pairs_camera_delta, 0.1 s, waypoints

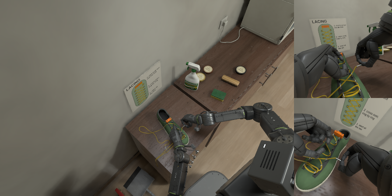R 246 179 1271, -18 65 74, -67 -63 39, 0, tips 15 32 91, 16 44 91, 6 37 55, -8 35 49, -18 35 44. L 199 200 1240, 29 -31 91, 61 79 7, 5, tips 15 -27 91, 15 -52 91, 6 -36 63, -9 -34 56, -18 -33 50. Base. Camera 1295, -10 -50 -86

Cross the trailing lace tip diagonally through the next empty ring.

R: position x=+4 y=-4 z=-5 rotation rx=+1.7 ry=+4.3 rz=+3.7 grip=+1 thumb thumb_x=+0 thumb_y=+4 thumb_z=-2 index index_x=+0 index_y=-4 index_z=-2 middle middle_x=+0 middle_y=+0 middle_z=+1 ring ring_x=+0 ring_y=+0 ring_z=+1 little little_x=+0 little_y=+0 little_z=+0 | L: position x=-1 y=-2 z=+2 rotation rx=+0.0 ry=+1.8 rz=+0.5 grip=+1 thumb thumb_x=+0 thumb_y=+1 thumb_z=+0 index index_x=+0 index_y=+0 index_z=+0 middle middle_x=+0 middle_y=-1 middle_z=+0 ring ring_x=+0 ring_y=+0 ring_z=+0 little little_x=+0 little_y=+0 little_z=+0 | base forward=+0 left=+0 turn_left=+0.0
